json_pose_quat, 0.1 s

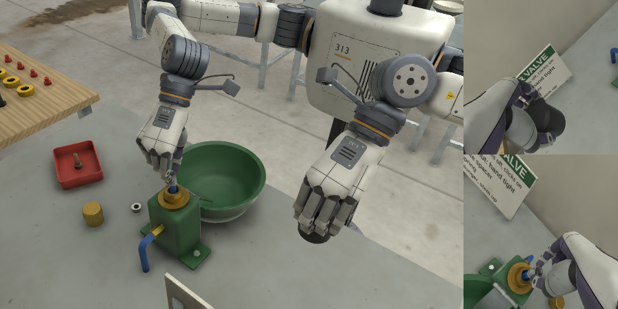R 595 -174 1001, 0 0 -100, 97 25 0, 6, tips 15 32 124, 15 61 125, 7 45 63, -10 43 56, -22 42 51. L 567 115 1072, 0 0 -100, -99 17 0, 47, tips 15 -13 124, 21 -75 125, 4 -76 125, -13 -68 122, -28 -70 110. Base. Camera 962 214 1508, -63 -42 -65, -59 81 5
{"right": {"position": [0.595, -0.174, 1.001], "rotation": [0.000, -0.611, -0.791, -0.001], "gripper": 0.006, "thumb": [0.015, 0.032, 0.124], "index": [0.015, 0.061, 0.125], "middle": [0.007, 0.045, 0.063], "ring": [-0.010, 0.043, 0.056], "little": [-0.022, 0.042, 0.051]}, "left": {"position": [0.567, 0.115, 1.072], "rotation": [0.000, -0.645, 0.764, 0.001], "gripper": 0.047, "thumb": [0.015, -0.013, 0.124], "index": [0.021, -0.075, 0.125], "middle": [0.004, -0.076, 0.125], "ring": [-0.013, -0.068, 0.122], "little": [-0.028, -0.070, 0.110]}, "base": [0.000, 0.000, 0.000]}

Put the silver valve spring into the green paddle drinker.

{"right": {"position": [0.595, -0.174, 0.996], "rotation": [0.000, -0.612, -0.791, -0.001], "gripper": 0.000, "thumb": [0.017, 0.046, 0.120], "index": [0.017, 0.048, 0.121], "middle": [0.007, 0.045, 0.062], "little": [-0.021, 0.042, 0.050]}, "left": {"position": [0.567, 0.114, 1.073], "gripper": 0.032, "thumb": [0.016, -0.039, 0.119], "index": [0.019, -0.061, 0.123], "middle": [0.005, -0.066, 0.123], "ring": [-0.013, -0.068, 0.121]}}
